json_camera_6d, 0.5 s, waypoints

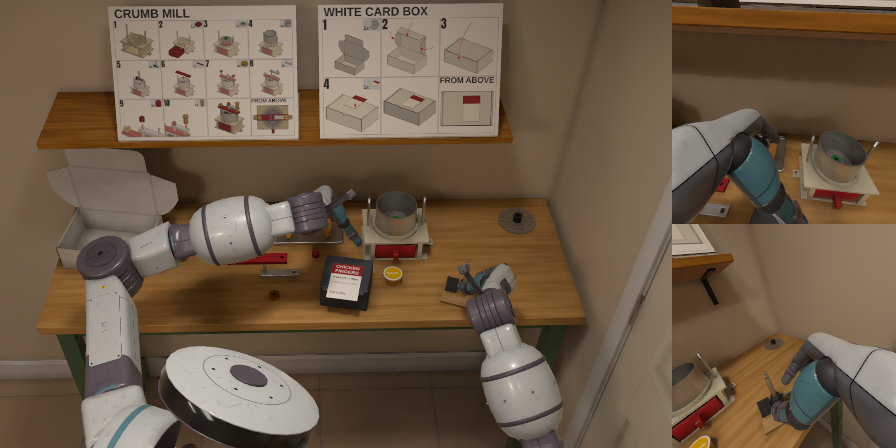R 326 136 1794, -37 9 93, 84 -39 37, 18, tips 22 31 153, 23 85 155, 9 54 93. L 24 -8 1883, 50 46 73, 37 65 -67, 84, tips 21 14 152, 21 -128 153, 9 -54 93. Base. Camera 2303, 1 -72 -69
{"right": {"position": [0.326, 0.136, 1.794], "rotation": [-0.393, -0.917, -0.069, 0.843, -0.389, 0.372], "gripper": 0.018, "thumb": [0.022, 0.031, 0.153], "index": [0.023, 0.085, 0.155], "middle": [0.009, 0.054, 0.093]}, "left": {"position": [0.024, -0.008, 1.883], "rotation": [0.783, -0.602, -0.158, 0.365, 0.650, -0.667], "gripper": 0.084, "thumb": [0.021, 0.014, 0.152], "index": [0.021, -0.128, 0.153], "middle": [0.009, -0.054, 0.093]}, "base": [0.000, 0.000, 0.000]}

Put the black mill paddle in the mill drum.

{"right": {"position": [0.336, 0.105, 1.820], "rotation": [-0.349, -0.936, -0.041, 0.883, -0.343, 0.320], "gripper": 0.019, "thumb": [0.022, 0.030, 0.153], "index": [0.023, 0.085, 0.155], "middle": [0.009, 0.055, 0.093]}, "left": {"position": [0.024, -0.009, 1.882], "rotation": [0.779, -0.609, -0.152, 0.377, 0.647, -0.663], "gripper": 0.084, "thumb": [0.021, 0.014, 0.152], "index": [0.021, -0.130, 0.153], "middle": [0.009, -0.054, 0.092]}, "base": [0.000, 0.000, 0.001]}
